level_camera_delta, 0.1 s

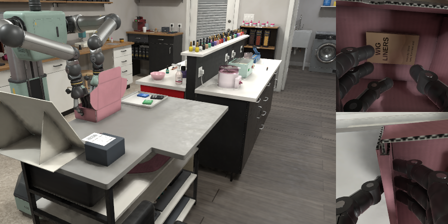R -447 543 1393, 15 99 -7, 44 0 90, 3, tips 0 -13 145, 23 9 147, 0 8 146, -23 9 146. L -380 507 1508, 0 100 0, 44 0 90, 45, tips 0 32 145, 23 -30 146, 0 -31 146, -23 -4 147. Base. Camera 588, 0 36 93, 100 -1 0

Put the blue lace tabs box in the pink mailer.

R500500500500500500497t500520491i500491497m500482490r500491497 L499536497500499499491t500495500i500505500m500505500r500500500 B500500500
